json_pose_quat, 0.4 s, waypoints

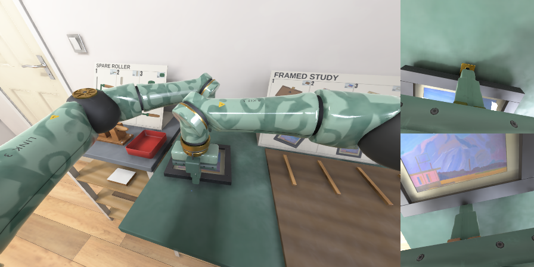R 492 97 30, -2 0 -100, 11 -99 0, 0. L 675 116 31, 2 1 -100, 10 -100 -1, 0. Base. Camera 260 23 368, 79 21 -58, 26 -97 0
{"right": {"position": [0.492, 0.097, 0.030], "rotation": [0.000, -0.999, -0.053, 0.010], "gripper": 0.000}, "left": {"position": [0.675, 0.116, 0.031], "rotation": [0.004, -0.999, -0.049, -0.012], "gripper": 0.000}, "base": [0.000, 0.000, 0.000]}

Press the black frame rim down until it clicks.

{"right": {"position": [0.491, 0.097, 0.028], "rotation": [0.001, -0.998, -0.058, 0.001]}, "left": {"position": [0.675, 0.116, 0.027], "rotation": [0.004, -0.999, -0.050, -0.006]}}
